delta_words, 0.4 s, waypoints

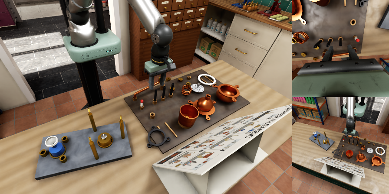R 65 460 566, 0 100 0, -86 0 -52, 47. Base. Camera 588, 2 69 72, 100 -4 0

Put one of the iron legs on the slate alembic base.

R left 1 down 3 tipaway 0 B500500500
